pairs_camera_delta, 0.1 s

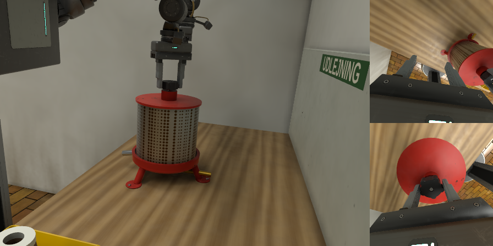R -45 -116 856, -7 96 28, -90 6 -43, 54. L -5 -231 1070, -7 96 28, 1 28 -96, 72. Base. Camera 426, 7 -96 -28

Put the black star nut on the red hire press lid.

R: position x=+0 y=+1 z=+0 rotation rx=-1.9 ry=+26.8 rz=+7.9 grip=-10 | L: position x=+0 y=+0 z=+0 | base forward=+0 left=+0 turn_left=+0.0
